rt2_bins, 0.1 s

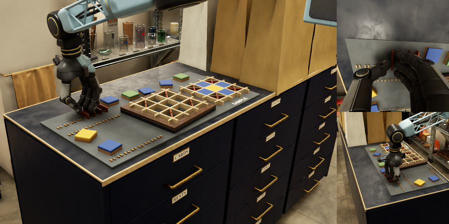R 840 291 51, -1 -12 -99, -4 -99 12, 7, tips 0 -16 176, 30 14 178, 0 14 178, -30 14 178. Base. Camera -117 997 574, 58 -70 -42, -76 -65 2

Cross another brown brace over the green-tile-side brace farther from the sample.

0 128 128 126 128 128 128 243 128 128 128 128 128 128 128 128 128 128 128 128 128 128 128
